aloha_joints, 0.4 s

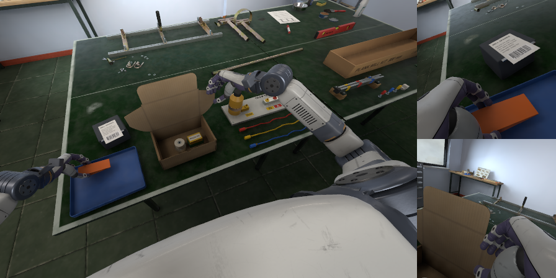R joints 16 52 -11 117 66 -50 23, 549 -221 1021, 21 53 -82, 92 17 35, 25, tips 15 26 124, 21 67 126, 4 67 125, -12 68 122, -27 70 109. L joints 25 60 -44 97 55 -39 41, 555 316 819, 2 -34 -94, -100 -7 1, 40, tips 15 -20 124, 23 -74 125, 7 -74 125, -9 -40 59, -21 -40 54. Torso joints 724. Base. Camera 116 -27 1424, 53 -22 -82, -38 -93 0
[0.437, 1.049, -0.761, 1.686, 0.953, -0.680, 0.716, 0.41, 0.015, -0.020, 0.124, 0.023, -0.074, 0.125, 0.007, -0.074, 0.125, -0.009, -0.040, 0.059, -0.021, -0.040, 0.054, 0.284, 0.902, -0.194, 2.043, 1.149, -0.867, 0.409, 0.26, 0.015, 0.026, 0.124, 0.021, 0.067, 0.126, 0.004, 0.067, 0.125, -0.012, 0.068, 0.122, -0.027, 0.070, 0.109, 0.724, 0.000, 0.000, 0.000]

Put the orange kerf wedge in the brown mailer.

[0.500, 0.936, -0.770, 1.881, 0.741, -0.908, 0.962, 0.26, 0.015, -0.032, 0.122, 0.023, -0.068, 0.124, 0.006, -0.068, 0.124, -0.010, -0.041, 0.057, -0.021, -0.041, 0.052, 0.429, 0.674, -0.291, 2.175, 0.611, -0.941, 0.648, 0.27, 0.015, 0.026, 0.124, 0.021, 0.067, 0.126, 0.004, 0.067, 0.125, -0.012, 0.068, 0.122, -0.027, 0.070, 0.109, 0.724, 0.000, 0.000, 0.000]
